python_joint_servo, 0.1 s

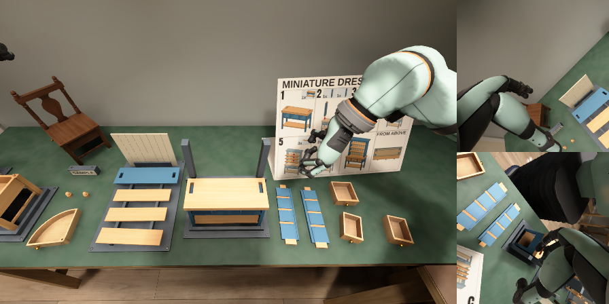R joints 67 70 -37 117 -103 99 40, 460 -172 197, 56 29 -78, -81 39 -44, 34, tips 13 7 93, 12 72 94, 5 37 62. L joints 87 99 -26 117 139 -119 87, 419 315 409, 0 0 -100, -100 0 0, 81, tips 13 10 103, 18 -89 104, 3 -90 105. Torso joints 187. Base. Camera 181 0 523, 66 -1 -75, -1 -100 0
right.servo_j([1.177, 1.230, -0.651, 2.043, -1.793, 1.736, 0.695])
right.gripper.move(0.034)
right.move_thumb(0.013, 0.007, 0.093)
right.move_index(0.012, 0.072, 0.094)
right.move_middle(0.005, 0.037, 0.062)
left.servo_j([1.514, 1.730, -0.461, 2.044, 2.434, -2.080, 1.510])
left.gripper.move(0.081)
left.move_thumb(0.013, 0.010, 0.103)
left.move_index(0.018, -0.089, 0.104)
left.move_middle(0.003, -0.090, 0.105)
torso.move(0.187)
base.move(0.000, 0.000, 0.000)

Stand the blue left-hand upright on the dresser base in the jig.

right.servo_j([1.115, 1.207, -0.633, 2.011, -1.797, 1.702, 0.937])
